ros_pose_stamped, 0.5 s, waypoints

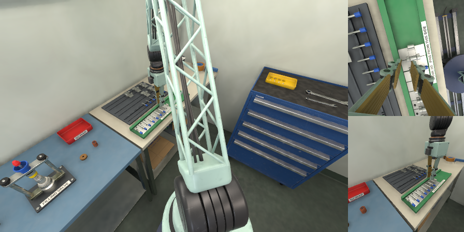R 579 -464 73, 0 0 -100, -93 36 0, 27. Camera 27 143 726, 42 -58 -70, -81 -58 0
pose: {position: {x: 0.5792, y: -0.4641, z: 0.0727}, orientation: {x: 0.566, y: -0.824, z: 0.001, w: 0.002}}
gripper: {position: 0.0267}

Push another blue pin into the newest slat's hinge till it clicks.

pose: {position: {x: 0.6318, y: -0.4376, z: 0.0646}, orientation: {x: 0.227, y: -0.974, z: 0.003, w: -0.003}}
gripper: {position: 0.0257}
